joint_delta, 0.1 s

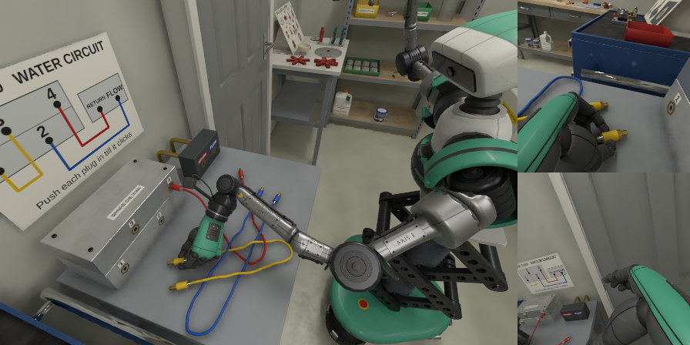R joints 96 65 -18 103 -82 84 -112, 445 -248 471, 24 82 -52, 97 -16 18, 96, tips 15 -12 123, 21 106 124, 4 106 125, -13 107 122, -28 104 102. L joints 64 45 -43 74 6 -102 144, 635 515 12, 56 38 -74, 56 -83 0, 3, tips 17 -34 123, 16 -60 124, 7 -43 65, -10 -40 58, -21 -39 53. Torso joints 190. Base. Camera 325 718 603, 31 -66 -68, -91 -41 -1

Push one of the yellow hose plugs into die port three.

R501499499500499500500500 L500499500498500501500497t500495499i501504498m500500498r500499499l500499499 B500500500
